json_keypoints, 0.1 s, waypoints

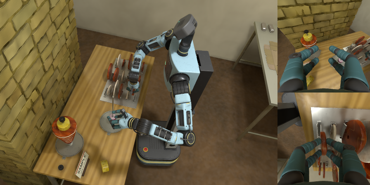R 319 -69 130, -5 -24 -97, 99 -17 -1, 8, tips 19 -12 130, 19 13 130, -19 12 130, -19 -12 131. L 451 387 440, 72 -49 -48, -57 -83 0, 26, tips 19 21 131, 19 -21 131, -19 -21 131, -19 21 131. Base. Camera 421 1056 1531, -8 -61 -78, -99 0 10
{"right": {"points": [324.7, -40.0, 246.8, 304.7, -66.3, 130.5, 332.5, -71.0, 130.2], "thumb": [18.6, -11.8, 130.4], "index": [18.6, 12.6, 130.2], "middle": [-18.6, 12.3, 130.2], "ring": [-18.6, -12.1, 131.0]}, "left": {"points": [364.3, 446.1, 498.3, 438.2, 367.9, 440.4, 464.1, 405.7, 440.6], "thumb": [18.6, 20.9, 131.1], "index": [18.6, -21.1, 131.2], "middle": [-18.6, -20.9, 130.8], "ring": [-18.6, 21.0, 130.8]}, "base": [0.0, 0.0, 0.000]}

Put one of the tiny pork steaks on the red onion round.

{"right": {"points": [314.7, -41.1, 284.5, 314.6, -58.4, 165.4, 334.4, -60.3, 167.3], "thumb": [18.6, -5.3, 127.6], "index": [18.6, 1.6, 125.4], "middle": [-18.6, 1.8, 125.6], "ring": [-18.6, 0.0, 125.7]}, "left": {"points": [363.5, 444.5, 498.4, 438.3, 367.4, 440.2, 463.9, 405.2, 441.1], "thumb": [18.6, 21.4, 131.2], "index": [18.6, -20.6, 130.7], "middle": [-18.6, -21.2, 130.7], "ring": [-18.6, 21.2, 130.8]}, "base": [0.0, 0.0, 0.001]}
